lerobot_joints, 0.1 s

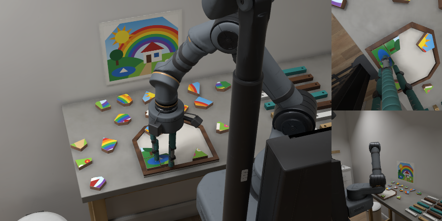R joints 36 -95 31 113 -11 40 -55, 367 208 815, 2 2 -100, 97 24 2, 41. Torso joints 674. Base. Camera -728 488 1947, 74 -19 -64, -27 -96 -2
{"j1.pos": 35.7, "j2.pos": -94.9, "j3.pos": 31.0, "j4.pos": 113.4, "j5.pos": -10.5, "j6.pos": 39.6, "j7.pos": -54.6, "grip.pos": 32, "t1.pos": 674.2, "forward.pos": 0.0, "left.pos": 0.0, "turn_left.pos": 0.0}

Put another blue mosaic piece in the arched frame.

{"j1.pos": 35.7, "j2.pos": -94.9, "j3.pos": 31.0, "j4.pos": 113.4, "j5.pos": -10.6, "j6.pos": 39.7, "j7.pos": -54.5, "grip.pos": 30, "t1.pos": 674.2, "forward.pos": -0.2, "left.pos": 0.0, "turn_left.pos": 0.0}
